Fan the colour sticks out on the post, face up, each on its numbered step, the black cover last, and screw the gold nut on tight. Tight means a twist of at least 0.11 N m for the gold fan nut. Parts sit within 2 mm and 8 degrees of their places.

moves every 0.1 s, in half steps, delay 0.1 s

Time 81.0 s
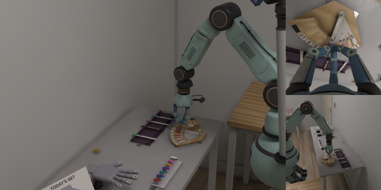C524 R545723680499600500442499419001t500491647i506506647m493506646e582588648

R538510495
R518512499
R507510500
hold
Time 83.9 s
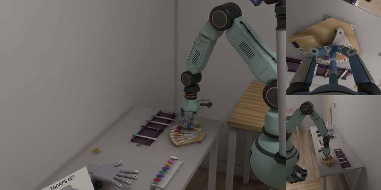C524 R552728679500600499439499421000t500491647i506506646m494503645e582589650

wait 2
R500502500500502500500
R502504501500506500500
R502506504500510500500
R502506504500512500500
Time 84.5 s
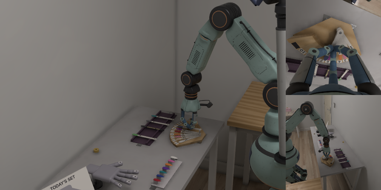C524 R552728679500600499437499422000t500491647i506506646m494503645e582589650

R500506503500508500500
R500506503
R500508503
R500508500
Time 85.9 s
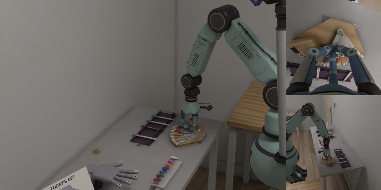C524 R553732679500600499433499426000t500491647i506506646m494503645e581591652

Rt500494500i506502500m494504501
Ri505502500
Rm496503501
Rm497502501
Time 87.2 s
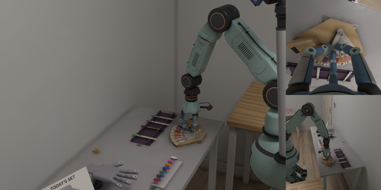C524 R553731679500600499433499426014t500485647i512507646m486508647e581591651

R464478546499496502500m502498499
R448488568499490502500
R437496583499484502500
R434500588499480502500
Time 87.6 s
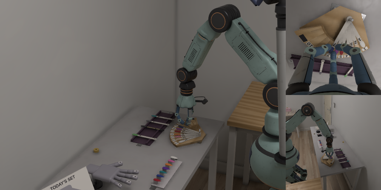C524 R546726688499600499436499423013t500485647i512507646m487508647e581592654

R432500589499478502500
R436502585498480503500
R438506581498482503500
R448514568500486503500
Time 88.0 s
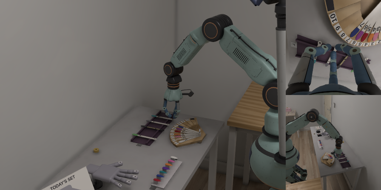C524 R531726708499600497448496415013t500485647i512507646m487507647e576605663

R460524555500490503500
R474526536502494501500
R485522521502498501500
R491512509
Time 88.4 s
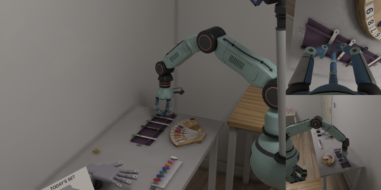C524 R523730719499600495455495411013t500485647i512507646m487507647e572619669

hold
R500500500
hold
hold
hold
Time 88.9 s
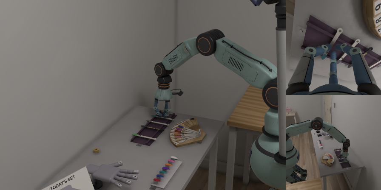C524 R522732721498600496456496411013t500485647i512507646m487507647e572621670

R500504500
R500508500500498500500
R498508499
R498506499
R500506500
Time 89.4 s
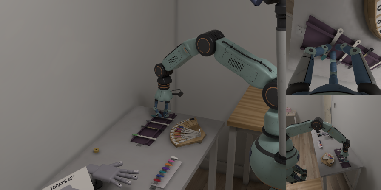C524 R521734721498600496456496410013t500485647i512507646m487507647e572622670

R500506500
R500506500
R501506498
hold
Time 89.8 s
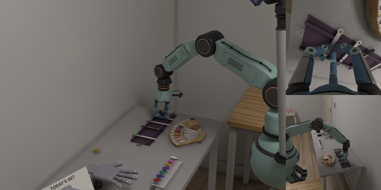C524 R521735721498600496456496410013t500485647i512507646m487507647e571623670

R500504500
R500506500
R500500500
hold
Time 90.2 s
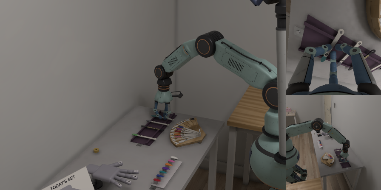C524 R521736721498600496456496410013t500486646i512507646m487507647e571623670

hold
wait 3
Rt500503501i498498501m504498500
Rt500505500i497498500m505497499
Rt500505500i496497500m505497500
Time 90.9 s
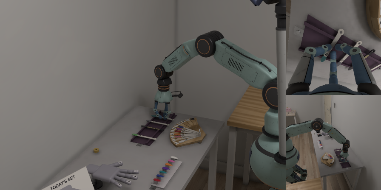C524 R521735721498600496456496410012t500486647i512507647m488507647e571623670

Rt500506500i495497500
Ri495497500m500500499
Rt500500499i494496499m499500499
Rt500503497i496496496m505496497
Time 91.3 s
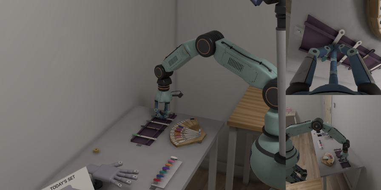C524 R521735721498600496456496410004t500491647i509506648m492506648e571623670

Rt500507496i492494494m510493495
hold
Ri493494495
hold
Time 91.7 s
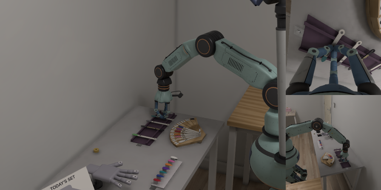C524 R521735721498600496456496410001t500491647i506505647m494506646e571623670

hold
R500486500
R502468497
R515444483500506500500
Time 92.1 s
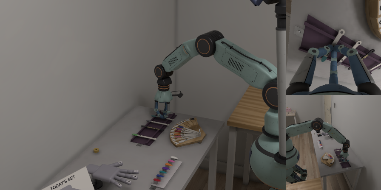C524 R521735720498600496456496410001t500491647i506505647m494505646e571622670

R530434465501512498500
R553454437501520498500
R570482415501526498500
R575496407502530497500
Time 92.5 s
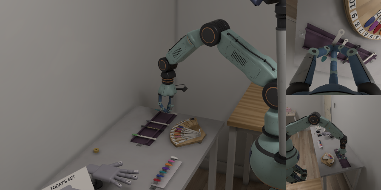C524 R528723713498600497449497414001t500490647i506505646m494505646e576607664

R575500407502530497500
R571500413501526498500
R565500421500520497500
R554502436500512497500
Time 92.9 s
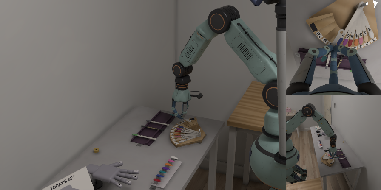C524 R544723693498600500431499427001t500490647i506505646m494505646e583591654

R540506452498506499500
R524512470
R511514485
R505510494
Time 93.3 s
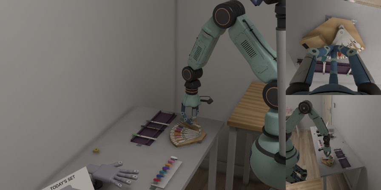C524 R553724682499600500427499432001t500490647i506505646m494505646e585586650

hold
hold
hold
hold
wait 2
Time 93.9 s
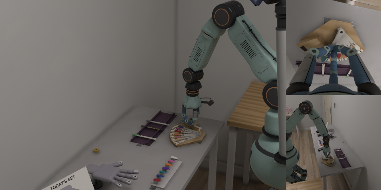C524 R554725681499600499427499432001t500490647i506505646m494505646e585587650

R497500500
hold
R498504499
R500508500
R500508500
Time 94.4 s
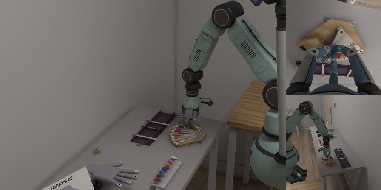C524 R553726681499600499427499432001t500490647i506505646m494505646e585587650

R500508500
hold
R500502500
hold
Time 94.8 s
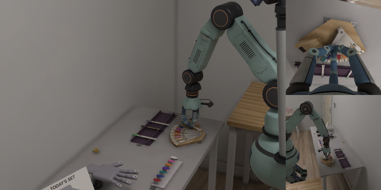C524 R553727681499600499427499432001t500490647i506505646m494505646e584588651

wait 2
R500502500
R500506500
R500508500
R500508500
R500506500
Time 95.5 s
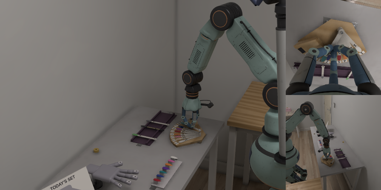C524 R553728681499600499427499432001t500490647i506505646m494505646e583589651

R500506500
R500508500
R500508500
R500506500
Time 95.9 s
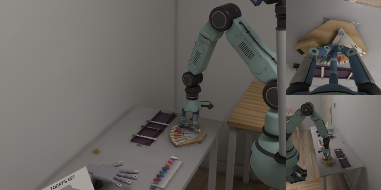C524 R554730681499600499427499432001t500490647i506505646m494505646e583590652

R500504500
Rt500505497i496496497m504496497
R500502500t500499499i502500499m498500499
Rt500496499i506502500m494502500
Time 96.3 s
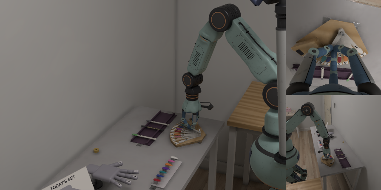C524 R553731681499600499427499432001t500490647i506505646m494505646e582591652

Rt500495500
hold
Rm498501501
hold
hold
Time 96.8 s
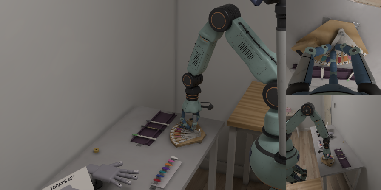C524 R553731681499600499427499432012t500485647i512507646m488507646e582591652

R496486499
R487474498
R456478493500496500500
R421488487500490500500
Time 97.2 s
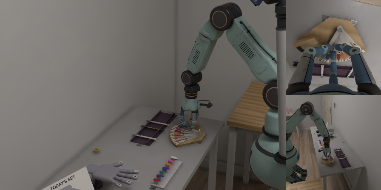C524 R551727681499600499427499431013t500485647i512507646m488507647e583589651

R397496482500484500500
R386500479499478502500
R385500478498474503500
R386500479496474502500
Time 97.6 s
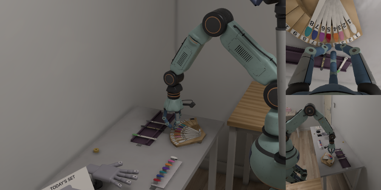C524 R531726677499600499435499424013t500485647i512507646m488507647e575594647

R388502480496476502500
R393508481498478503500
R412518485500482503500
R435526487500488503500
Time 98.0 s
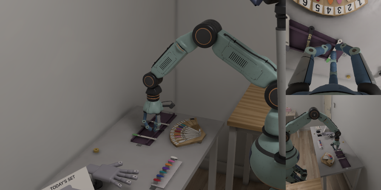C524 R505727672499600497452496412013t500485647i512507646m488507647e564605645

R460526493
R480520497
R493510500
hold
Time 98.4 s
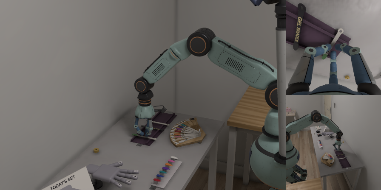C524 R497732671498600497455496411013t500485647i512507646m488507647e558613644

R500500500500500500500
hold
hold
hold
R500502500
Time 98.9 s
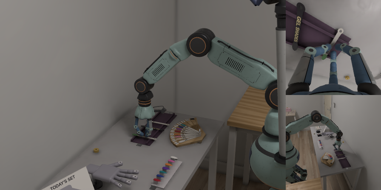C524 R497733671498600497455496411013t500485647i512507646m488507647e558614644

R500504500
R498506499500498500500
R500508497
R500508497
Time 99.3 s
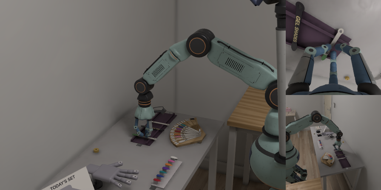C524 R497734670498600497456496410013t500485647i512507646m488507647e558614644

R501506498
R500504500
R500506500
R500506500
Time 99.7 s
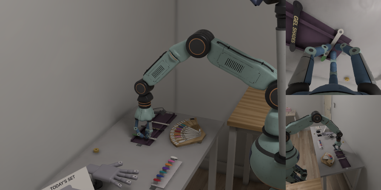C524 R497735670498600497456496410013t500485647i512507646m488507647e557615644

R500504500
R500504500
R500500500
hold
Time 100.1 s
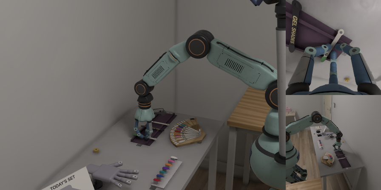C524 R497736670498600497456496410012t500486647i512507646m488507647e557616644

hold
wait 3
Rt500505500i496498500m505497500
hold
Rt500505500i496498500m505497500
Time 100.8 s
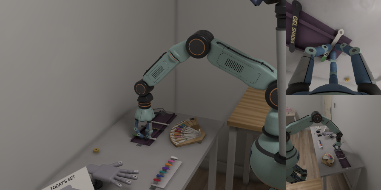C524 R497735670498600497456496410011t500486647i511507647m489507647e557615644

Rt500506500i495497500m501499500
Rm500499499
Rt500501500i498498499m503498499
Rt500504497i495495496m507495496
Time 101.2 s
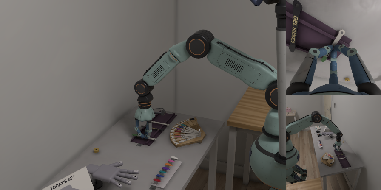C524 R497735670498600497456496410003t500492648i507506648m491506647e557615644

Rt500507496i492493494m511493494
Rt500507496
hold
hold
R500488500
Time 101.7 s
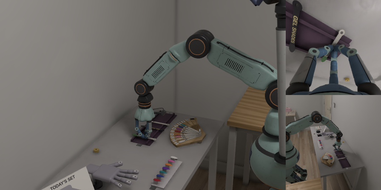C524 R497735670498600497456496410001t500491647i507506647m494506647e557615644

R504470501
R518448503500506500500
R539436508500512500500
R571452517501522498500
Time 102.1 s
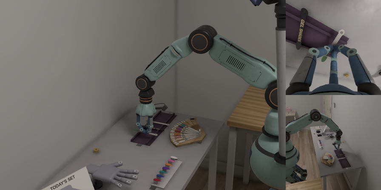C524 R499727671498600497454496412001t500491647i507505647m494505647e560610644

R600480523501530498500
R611496524501536498500
R614500524502538497500
R614500524501538496500
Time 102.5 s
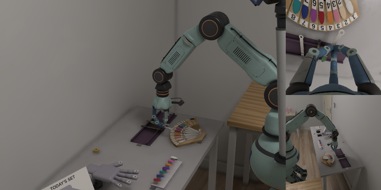C524 R518723675498600498437497422001t500491647i507505647m494505647e571597645

R610500523501536496500
R604500521502530497500
R590502519501522498500
R575504515501514498500
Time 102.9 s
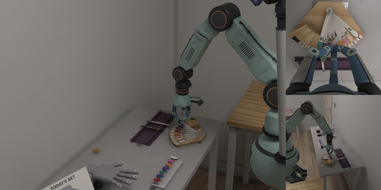C524 R544723680499600500418499443001t500491647i507505647m494505647e581589648

R558506512
R534510508
R516512505
R506510502
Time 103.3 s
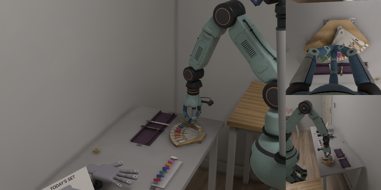C524 R555724683499600500415499447001t500491647i507505647m494505647e586586650

hold
hold
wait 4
R498500499
R498500496
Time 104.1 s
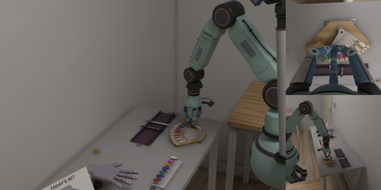C524 R556725683500600500415500447001t500491647i507505647m494505647e586587651

R500502497
R500504500
R500506500
R500508500
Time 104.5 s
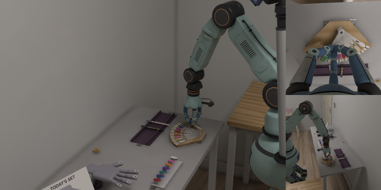C524 R555726682500600500415500447001t500491647i507505647m494505647e585587651

hold
hold
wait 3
R500502500
R500504500
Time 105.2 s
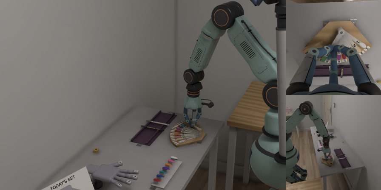C524 R555727682500600500415500447001t500491647i507505647m494505647e585588651

R500506500
R500506500
R500506500
R500506500
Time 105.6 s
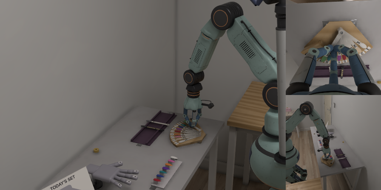C524 R555728682500600500415500447001t500491647i507505647m494505647e584589652

R500506500
R500506500
R500506500
R500506500
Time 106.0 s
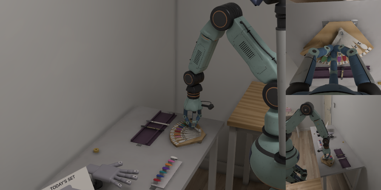C524 R555729682500600500415500447001t500491647i507505647m494505647e584590652

Rt500504497i496496496m504496496
Rt500499499i502499499m498499499
Rt500495499i506502500m494502500
R500500500t500495500m494503501
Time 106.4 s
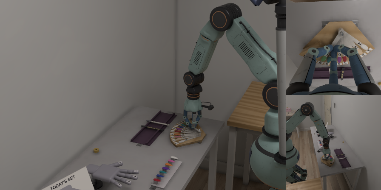C524 R555730682500600500415500447002t500490647i507505646m494505646e583590653

hold
hold
Rm499500500
hold
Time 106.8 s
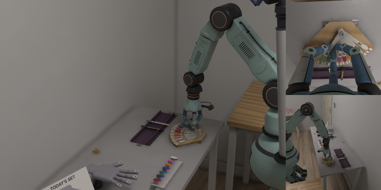C524 R555730682500600500415500447013t500485647i512507646m488507647e583590653

hold
R495486504
R486474509
R453478527499488502500
R421492547497474500500
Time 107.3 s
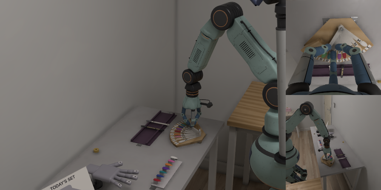C524 R553726684500600500416500446013t500485647i512507647m488507647e584589652

R404500557497464500500
R402502557498456503500
R402502557496454505500
R406504555498458503500
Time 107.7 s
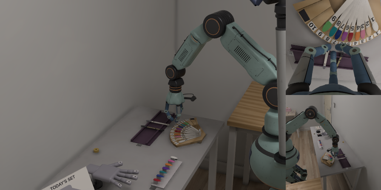C524 R535726695499600498432498427013t500485647i512507647m488507647e577598656

R419516547499466504500
R437528536499474504500
R460530525500486503500
R479524512
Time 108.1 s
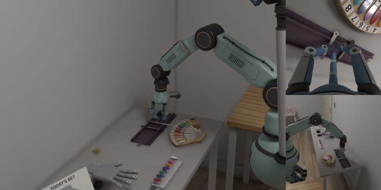C524 R516730705499600495455495411013t500485647i512507647m488507647e569613662

R492512504
hold
hold
hold
